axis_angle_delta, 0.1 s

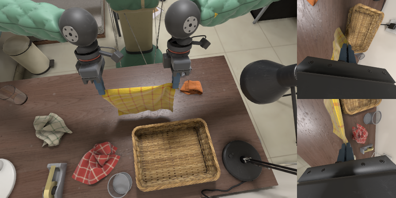R 749 -131 275, 37 0 -93, 93 0 37, 2. L 749 126 276, 38 0 -93, 93 0 38, 3. Base. Camera 997 16 740, -40 2 -92, 9 100 -1

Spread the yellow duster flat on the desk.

right position: 1.2 0.0 -0.9; rotation: -0.15 -0.98 -0.16 0.1; gripper: 0.1
left position: 1.2 0.0 -0.9; gripper: 0.5
base: 0.0 0.0 0.0
